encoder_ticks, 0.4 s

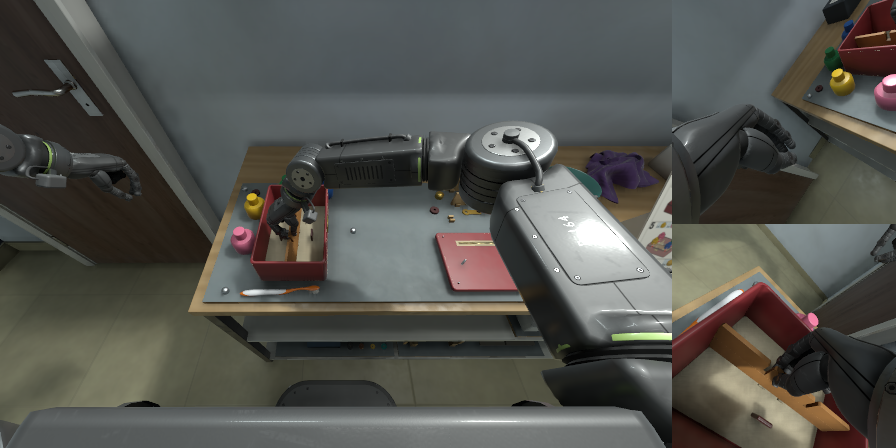R joints 91 6 -106 83 100 -49 -18, 470 111 834, 2 -19 -98, 0 98 -19, 0, tips 12 34 104, 20 45 105, 6 45 106, -9 36 47, -18 35 43. L joints 79 87 -75 99 95 -57 -9, 496 438 944, 0 0 -100, -94 34 0, 3, tips 12 -32 105, 20 -47 105, 6 -47 105, -8 -33 56, -18 -33 50. Torso joints 647. Base. Head 0 52. Camera 129 2 1311, 61 0 -79, 0 -100 0
3085,2122,840,2990,3184,1493,1843,0,12,34,104,20,45,105,6,45,106,-9,36,47,-18,35,43,2942,3036,1192,3177,3132,1404,1944,3,12,-32,105,20,-47,105,6,-47,105,-8,-33,56,-18,-33,50,647,0,0,2048,2048,2639

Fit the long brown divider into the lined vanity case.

3080,2116,838,2982,3180,1496,1843,0,19,75,75,15,24,93,3,21,88,-9,35,47,-18,35,43,2941,3036,1192,3177,3133,1404,1944,3,12,-32,104,20,-46,105,6,-47,105,-8,-33,56,-17,-33,50,647,0,0,2048,2048,2639
